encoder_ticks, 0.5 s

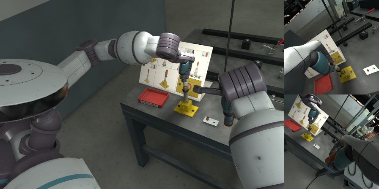R joints 118 65 -60 124 -100 79 -148, 664 -224 300, 0 0 -100, 90 44 0, 19, tips 22 38 153, 30 81 155, 6 75 155. L joints 121 38 -75 109 52 -103 85, 789 110 221, 0 1 -100, -92 -38 0, 0, tips 20 -44 153, 24 -73 154, 9 -55 80. Torso joints 270. Camera 199 -498 849, 38 67 -64, 80 -59 -14
3391,2785,1371,3460,908,2953,365,19,22,38,153,30,81,155,6,75,155,3424,2479,1199,3292,2636,881,3010,0,20,-44,153,24,-73,154,9,-55,80,270

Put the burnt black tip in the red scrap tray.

3390,2785,1370,3460,907,2952,365,4,25,50,149,29,71,152,6,74,154,3385,2581,1251,3258,2874,1243,2331,4,21,-40,153,23,-76,155,9,-53,86,271
